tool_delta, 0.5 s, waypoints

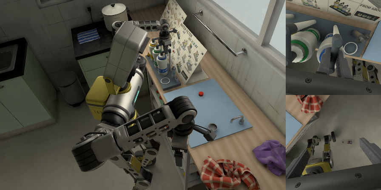R 53 680 365, 0 100 0, -26 0 -96, 110. L 49 938 1256, 1 100 1, 30 1 -95, 13. Base. Camera 1158, -9 74 67, 99 12 0

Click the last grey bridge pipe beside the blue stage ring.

R501496500500500500500 L500500512499498500487 B500500500
